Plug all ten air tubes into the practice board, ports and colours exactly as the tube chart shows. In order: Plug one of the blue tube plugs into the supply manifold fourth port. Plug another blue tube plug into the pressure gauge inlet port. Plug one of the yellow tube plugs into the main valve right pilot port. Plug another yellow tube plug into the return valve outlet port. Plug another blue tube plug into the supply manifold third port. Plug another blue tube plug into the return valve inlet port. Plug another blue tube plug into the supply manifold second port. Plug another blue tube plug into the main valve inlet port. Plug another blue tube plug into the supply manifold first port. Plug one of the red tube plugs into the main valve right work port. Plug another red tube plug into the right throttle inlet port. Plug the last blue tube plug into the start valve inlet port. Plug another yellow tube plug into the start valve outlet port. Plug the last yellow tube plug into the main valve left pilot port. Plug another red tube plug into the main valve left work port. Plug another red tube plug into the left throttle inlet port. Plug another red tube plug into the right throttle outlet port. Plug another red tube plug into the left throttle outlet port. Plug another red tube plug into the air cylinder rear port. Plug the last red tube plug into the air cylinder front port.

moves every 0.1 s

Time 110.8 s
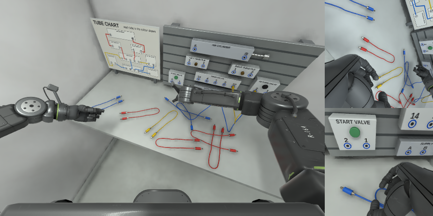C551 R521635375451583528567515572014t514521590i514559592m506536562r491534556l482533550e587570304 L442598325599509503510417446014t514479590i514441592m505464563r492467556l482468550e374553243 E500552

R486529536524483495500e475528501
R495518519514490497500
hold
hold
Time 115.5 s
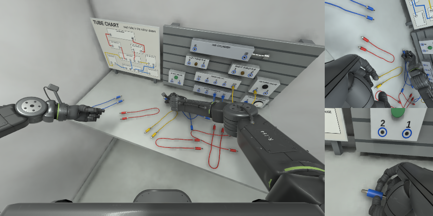C551 R510652388448579533555501584002t514527590i519548592m505536558r492533552l482533547e565583305 L443598325600509503510417446014t514479590i514441592m505464563r492467556l482468550e374553243 E500552

R501490499t501506497m500500497r500500498
R501484499r500500498l500500498
R501480499
R501484498m500501498r500501498l500500498
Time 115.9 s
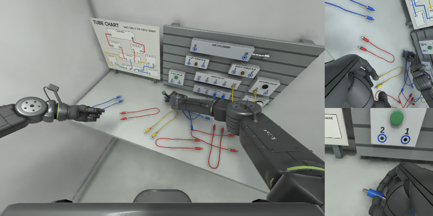C551 R510648388448579534555500584002t514527590i515548592m505536555r492533550l482533545e567581305 L443598325600509503510417446014t514479590i514441592m505464563r492467556l482468550e374553243 E500552

R500490498
hold
hold
Rm500501499r500501499l500501500
hold
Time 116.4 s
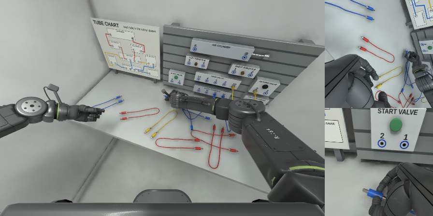C551 R510646388448579533555501584003t514527590i515548592m505537553r492534548l482533544e569580306 L443598325600509503510417446014t514479590i514441592m505464563r492467556l482468550e374553243 E500552

R501485495499502503500
R500461487498505507500e522482502
R502438479497507512500e537471501
R505425472496509515500t502508496i502492495r499501499l500501499e544466498
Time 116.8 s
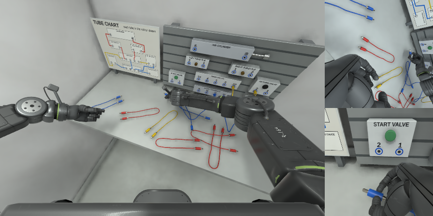C551 R510636385445576535558505581003t514527590i515548592m505538552r492535548l482534544e575576306 L443598325600509503509417446014t514479590i514441592m505464563r492467556l482468550e374553243 E500552

R511422468496509516500t502510496i502491494e547467493
R517423466495510517500t501511495i502489493e548468488
R525425465495510517500t501513494i502488492e549470483
R531428464494511518500t502514493i502487491e550471478
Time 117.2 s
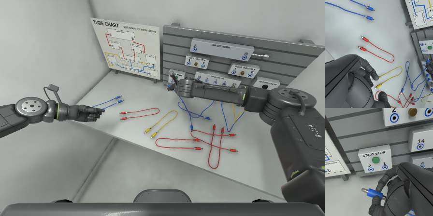C551 R514612376436567538565520573003t514527590i517548592m505538552r491536547l482535543e590566303 L443598325600509503509417446014t514479590i514441592m505464563r492467556l482468550e374553243 E500552

R538431464494511518500t502515492i501486490
R544436463493512519500
R551442463493512519500
R558448462493513519500
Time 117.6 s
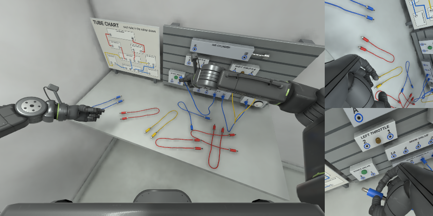C551 R527590365429556543568538562003t514528590i517547592m505538552r491536547l482535543e607558293 L443598325600509503509417446014t514479590i514441592m505464563r492467556l482468550e374553243 E500552

R564455463492513519500e551481443
R570462464492513519500e547482436
R575470466492513519500
R578476469492514519500
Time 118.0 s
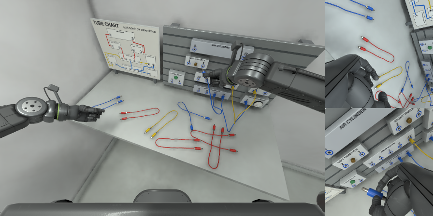C551 R548577354426545550567557548003t514528591i517547592m505538552r491536547l482535543e623553273 L443599325600509503509417446014t514479590i514441592m505464563r492467556l482468550e374553243 E500552

R581483471491514519500
R582490474491515520500
R584497477491515520500
R585505481490516519500
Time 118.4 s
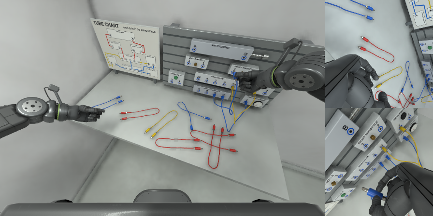C551 R574573346426534558559575531003t514528591i517547592m505538552r491536547l482535543e631550249 L443599325600509503510417446014t514479590i514441592m505464563r492467556l482468550e373553244 E500552

R584512486490516519500t502510494i501490494
R582520490490516518500t502506497i500494497
R578528496490516518500t502508496i501493496e501501480
R573535501490516517500t502510495i502492495
